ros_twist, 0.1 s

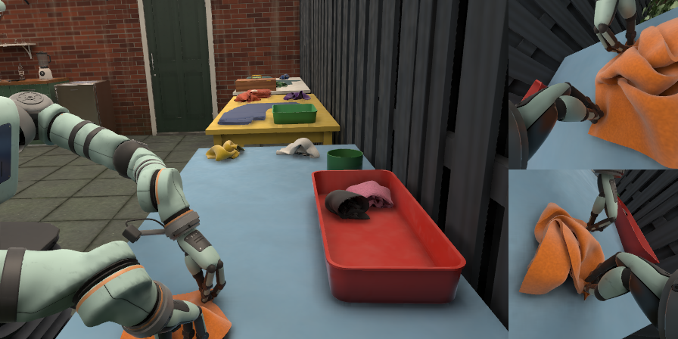R 584 -305 15, 1 0 -100, 57 82 0, 0, tips 12 35 103, 17 46 105, 3 45 104. L 593 -154 14, 0 0 -100, -86 51 0, 0, tips 11 -42 104, 18 -39 105, 2 -39 104. Base. Camera 720 -766 425, -5 96 -29, 100 4 -4

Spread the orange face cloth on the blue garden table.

right_twist: {linear: {x: 0.000, y: 0.000, z: 0.000}, angular: {x: 0.00, y: 0.00, z: 0.00}}
right_gripper: {position: 0.000}
right_thumb: {thumb_x: 0.000, thumb_y: 0.000, thumb_z: 0.000}
right_index: {index_x: 0.000, index_y: 0.000, index_z: 0.000}
right_middle: {middle_x: 0.000, middle_y: 0.000, middle_z: 0.000}
left_twist: {linear: {x: -0.004, y: -0.003, z: 0.019}, angular: {x: -0.02, y: -0.03, z: -0.09}}
left_gripper: {position: 0.000}
left_thumb: {thumb_x: 0.000, thumb_y: 0.000, thumb_z: 0.000}
left_index: {index_x: 0.000, index_y: 0.000, index_z: 0.000}
left_middle: {middle_x: 0.000, middle_y: 0.000, middle_z: 0.000}
cmd_vel: {linear: {x: 0.000, y: 0.000}, angular: {z: 0.00}}
